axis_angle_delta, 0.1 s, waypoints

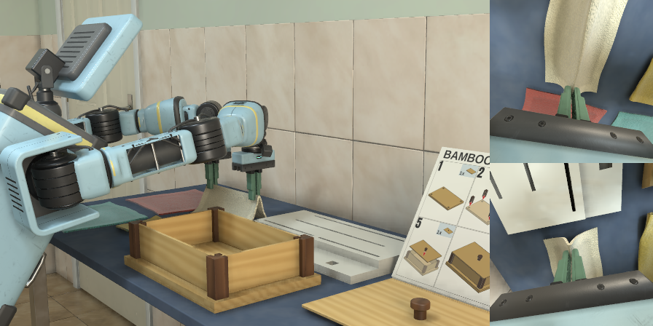R 670 -99 88, 0 0 -100, -100 -5 0, 5. L 662 101 88, 0 -1 -100, -100 -5 0, 5. Base. Camera -416 -1653 503, 55 81 -17, 82 -57 -2

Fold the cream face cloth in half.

right position: 0.7 -0.1 3.9; rotation: -0.86 -0.08 -0.51 0.1; gripper: 0.0
left position: 0.7 0.0 3.8; rotation: 0.81 0.31 0.49 0.1; gripper: 0.0
base: 0.1 0.0 0.0
